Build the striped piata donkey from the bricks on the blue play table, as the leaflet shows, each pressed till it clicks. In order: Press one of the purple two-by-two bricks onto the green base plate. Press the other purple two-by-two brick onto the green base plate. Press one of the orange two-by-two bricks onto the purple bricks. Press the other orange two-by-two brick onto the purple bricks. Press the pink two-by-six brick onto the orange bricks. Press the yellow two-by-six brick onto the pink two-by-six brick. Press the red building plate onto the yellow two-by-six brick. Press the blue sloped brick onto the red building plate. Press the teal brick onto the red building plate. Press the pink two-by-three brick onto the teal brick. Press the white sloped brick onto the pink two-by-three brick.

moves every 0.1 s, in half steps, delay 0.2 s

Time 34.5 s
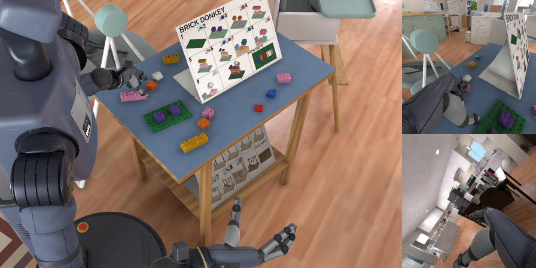C550 R529694359552493585586504449096t515488623i521606624m504606625r487607622l472604602e425753335 L448780540559580505509500400036t515488624i515418625m507457575r490460566l478461559e355739467

L499506521496462509500e538534525
L499508521496464509500e537534538
L500508523496464509500e539534546
L500508523494464510500e541532555
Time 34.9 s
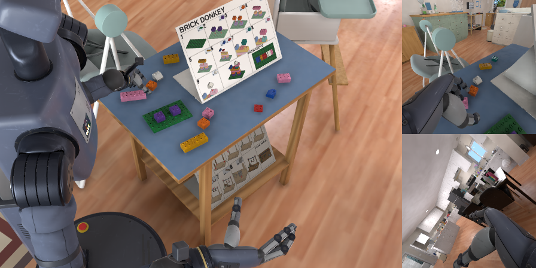C550 R529694359552493585586504449096t515488623i521606624m504606625r487607622l472604602e425753335 L448781545552583520537499407036t515488624i515418625m507457575r490460566l478461559e364746468

L502510524494462510500e545528561
L502512524494462510500e546524565
L501514527494462508500e546520567
L501516527493462506500e547518560
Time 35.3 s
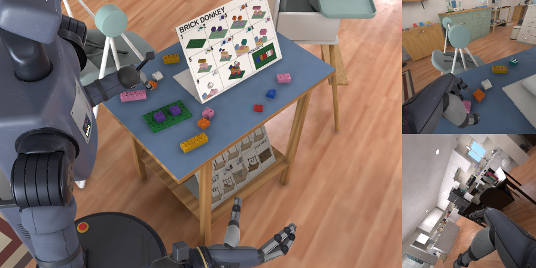C550 R529694359552493585586504449096t515488623i521606624m504606625r487607622l472604602e425753335 L447784550539587529561499421036t515488624i515418625m507457575r490460566l478461559e372752479

L501520529493464506500e555518537
L505526526495468503500e558518516
L507530521497474503500
L505522513499484502500
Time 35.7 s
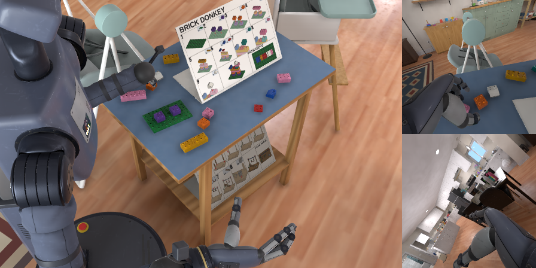C550 R529694359552493585586504449096t515488623i521606624m504606625r487607622l472604602e425753335 L447787556526590535581500441036t515488624i515418625m507457575r490460566l478461559e383756491

L501508504500494500500
hold
L498500499500500500500
L500500500t500496500i500503500
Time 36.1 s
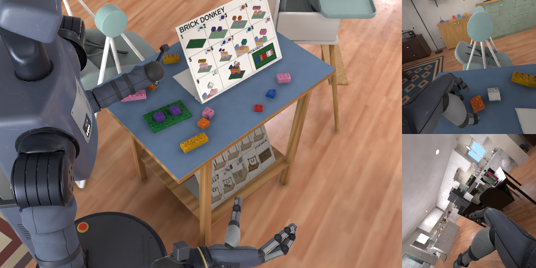C550 R529694359552493585586505449096t515488623i521606624m504606625r487607622l472604602e425753335 L448792559520591537588500452036t515488624i515418625m507457575r490460566l478461559e390759491

L503508503t500493500i500505500
L504516507i500505500
L504522509t500495500i500505500
L505524511t500496500i500505500
